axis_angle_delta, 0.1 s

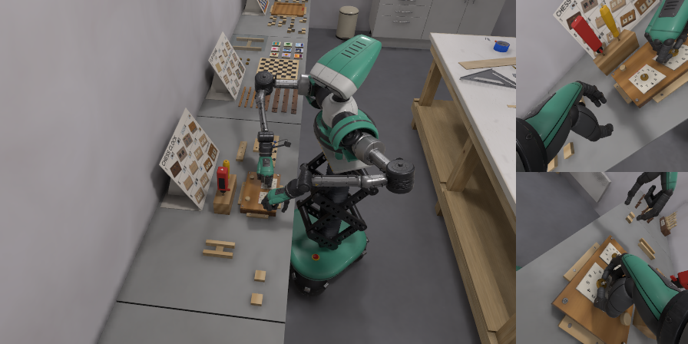R 378 118 907, 2 -1 -100, 15 99 -1, 8, tips 16 31 106, 18 62 107, 7 45 63, -10 42 56, -22 42 51. L 395 352 994, 0 0 -100, -91 42 0, 44, tips 15 -17 124, 24 -77 125, 7 -77 125, -10 -40 66, -21 -39 59. Base. Camera 661 1355 2155, -14 -72 -68, -98 18 1

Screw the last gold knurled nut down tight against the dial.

right position: -0.3 0.1 -0.1; rotation: 0.02 -0.02 -1.00 18.5; gripper: 0.0; thumb: 0.2 0.7 -0.3; index: 0.1 -0.7 -0.3; middle: 0.0 -0.1 0.1; ring: 0.0 0.0 0.0; little: 0.0 0.0 0.0
left position: 0.0 0.0 0.0; gripper: 4.4; thumb: 0.0 -0.1 0.0; index: 0.0 0.1 0.0; ring: 0.0 0.0 0.0; little: 0.0 0.0 0.0
base: 0.0 0.0 0.0
